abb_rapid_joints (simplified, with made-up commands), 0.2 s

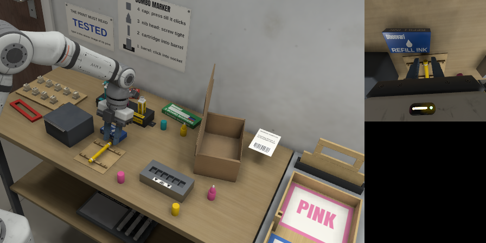R joints 28 25 102 -4 68 168, 461 -229 31, -27 6 -96, -24 -97 0, 29. Torso joints 303. Base. Camera -329 -614 819, 77 15 -63, 26 -96 9
MoveAbsJ [27.8,25.1,102.1,-4.3,68.4,168.3], v10, fine, tool0;
g_MoveTo 28.5;
Set_torso [302.9];
Set_base [0.0,0.0,0.0];

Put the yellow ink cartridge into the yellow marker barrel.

MoveAbsJ [27.8,25.5,103.4,-4.4,66.5,168.4], v60, fine, tool0;
